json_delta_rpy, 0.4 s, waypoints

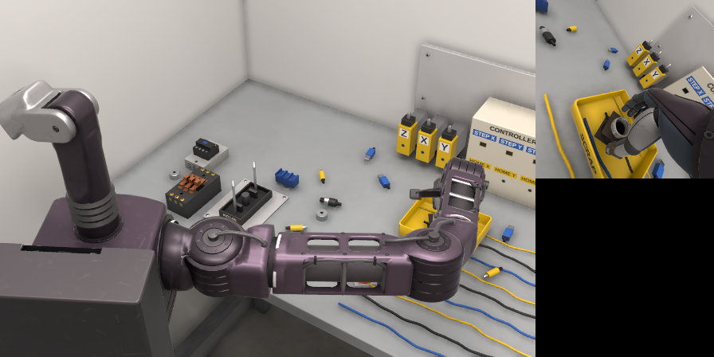R 426 -537 45, 0 0 -100, 100 1 0, 56, tips 13 5 105, 18 74 105, 3 74 105, -11 75 102, -23 76 91. Base. Camera -685 -349 1042, 77 11 -63, 10 -99 -4

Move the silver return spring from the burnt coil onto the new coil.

{"arm": {"position": {"x": -0.8, "y": -0.8, "z": -0.5}, "grip": 0.43, "thumb": {"thumb_x": 0.0, "thumb_y": 11.1, "thumb_z": 0.0}, "index": {"index_x": 0.0, "index_y": -11.0, "index_z": 0.0}, "middle": {"middle_x": 0.0, "middle_y": -12.0, "middle_z": 0.0}, "ring": {"ring_x": 0.0, "ring_y": -12.2, "ring_z": 0.0}, "little": {"little_x": 0.0, "little_y": -12.1, "little_z": 0.1}}, "base": {"forward": -0.1, "left": 0.1, "turn_left": 0.0}}
